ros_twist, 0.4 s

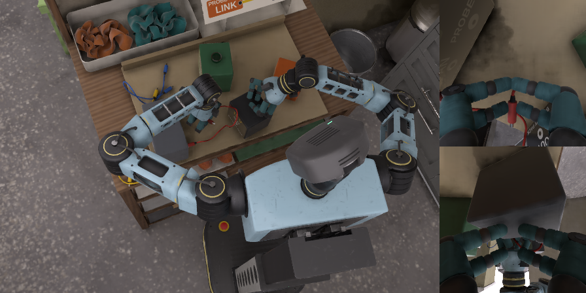R 400 51 1001, 0 64 -77, -100 0 0, 11, tips 19 -14 109, 19 14 109, -19 14 109, -19 -14 109. L 398 202 925, 0 1 -100, 72 -69 -1, 0, tips 19 4 109, 19 -7 109, -19 -12 108, -19 12 108. Base. Camera -154 327 2285, 31 -11 -94, -16 -99 7

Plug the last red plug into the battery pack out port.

right_twist: {linear: {x: 0.000, y: 0.000, z: 0.000}, angular: {x: 0.00, y: 0.00, z: 0.00}}
right_gripper: {position: 0.012}
right_thumb: {thumb_x: 0.000, thumb_y: 0.000, thumb_z: 0.000}
right_index: {index_x: 0.000, index_y: 0.000, index_z: 0.000}
right_middle: {middle_x: 0.000, middle_y: 0.000, middle_z: 0.000}
right_ring: {ring_x: 0.000, ring_y: 0.000, ring_z: 0.000}
left_twist: {linear: {x: -0.083, y: -0.036, z: 0.021}, angular: {x: 0.21, y: -0.04, z: 1.20}}
left_gripper: {position: 0.000}
left_thumb: {thumb_x: 0.000, thumb_y: 0.000, thumb_z: 0.000}
left_index: {index_x: 0.000, index_y: 0.000, index_z: 0.000}
left_middle: {middle_x: 0.000, middle_y: 0.000, middle_z: 0.000}
left_ring: {ring_x: 0.000, ring_y: 0.000, ring_z: 0.000}
cmd_vel: {linear: {x: 0.000, y: 0.000}, angular: {z: 0.000}}
